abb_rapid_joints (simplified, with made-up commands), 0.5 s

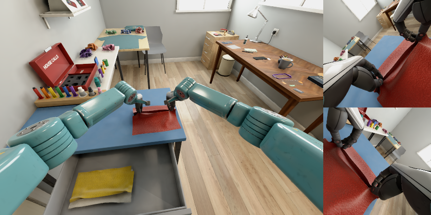R joints 71 18 -69 57 45 -55 31, 674 -139 895, 0 -1 -100, 98 18 0, 0, tips 17 42 122, 22 56 125, 5 55 124. L joints 76 1 -76 40 46 -52 36, 678 34 895, 0 0 -100, -98 18 0, 0, tips 17 -44 122, 22 -56 125, 4 -53 123. Torso joints 329. Base. Head -8 42. Camera 143 -12 1392, 73 -10 -67, -14 -99 0
T_ROB_R: MoveAbsJ [71.5,18.2,-68.6,57.1,45.1,-54.9,30.7], v10, fine, tool0;
T_ROB_R: g_MoveTo 0.0;
T_ROB_R: Set_thumb [16.8,42.0,122.4];
T_ROB_R: Set_index [21.9,56.3,124.8];
T_ROB_R: Set_middle [4.6,54.6,123.7];
T_ROB_L: MoveAbsJ [76.4,0.9,-75.7,40.3,45.9,-51.8,36.2], v10, fine, tool0;
T_ROB_L: g_MoveTo 0.0;
T_ROB_L: Set_thumb [16.7,-43.6,122.4];
T_ROB_L: Set_index [22.2,-55.9,125.3];
T_ROB_L: Set_middle [3.8,-53.2,123.0];
Set_torso [329.2];
Set_base [0.0,0.0,0.0];
Set_head [-8.0,42.1];

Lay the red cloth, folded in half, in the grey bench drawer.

T_ROB_R: MoveAbsJ [73.3,20.6,-67.5,63.4,45.5,-60.0,32.3], v80, fine, tool0;
T_ROB_R: Set_thumb [16.7,54.7,117.2];
T_ROB_R: Set_index [20.7,45.4,120.5];
T_ROB_R: Set_middle [4.0,52.1,122.3];
T_ROB_L: MoveAbsJ [78.0,5.1,-74.9,50.6,45.0,-58.2,39.9], v100, fine, tool0;
T_ROB_L: Set_thumb [17.6,-57.4,116.4];
T_ROB_L: Set_index [20.6,-43.4,120.1];
T_ROB_L: Set_middle [3.9,-51.8,122.3];
Set_head [-8.2,42.1];
